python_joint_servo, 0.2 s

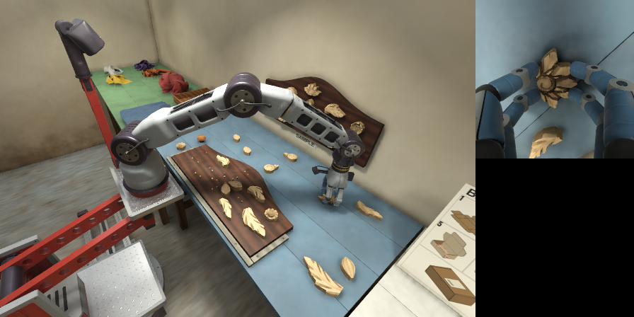R joints 40 58 62 0 60 -82, 858 -470 21, 0 0 -100, 74 67 0, 34, tips 19 -25 147, 18 25 146, -18 24 146, -18 -26 146. Torso joints 348. Base. Camera 203 -753 669, 47 64 -60, 81 -58 1
arm.servo_j([0.703, 1.006, 1.078, 0.004, 1.054, -1.439])
arm.gripper.move(0.034)
arm.move_thumb(0.019, -0.025, 0.147)
arm.move_index(0.018, 0.025, 0.146)
arm.move_middle(-0.018, 0.024, 0.146)
arm.move_ring(-0.018, -0.026, 0.146)
torso.move(0.348)
base.move(0.000, 0.000, 0.000)

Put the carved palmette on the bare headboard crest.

arm.servo_j([0.695, 0.950, 1.157, 0.004, 1.031, -1.396])
arm.gripper.move(0.019)
arm.move_thumb(0.019, -0.016, 0.144)
arm.move_index(0.018, 0.012, 0.143)
arm.move_middle(-0.018, 0.011, 0.142)
arm.move_ring(-0.018, -0.012, 0.143)
